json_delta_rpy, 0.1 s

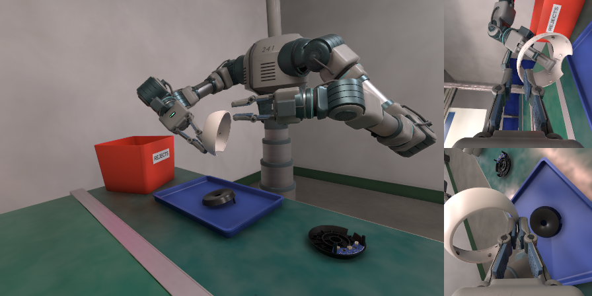R 475 184 158, -28 70 -66, 67 -35 -66, 3. L 415 258 242, 56 -83 -4, -11 -2 -99, 18. Camera 768 681 264, -56 -80 -19, -81 58 -6

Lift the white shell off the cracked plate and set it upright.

{"right": {"grip": 0.00}, "left": {"position": {"x": 2.8, "y": -5.1, "z": 0.7}, "rotation": {"roll": 0.4, "pitch": 0.7, "yaw": 0.8}}}
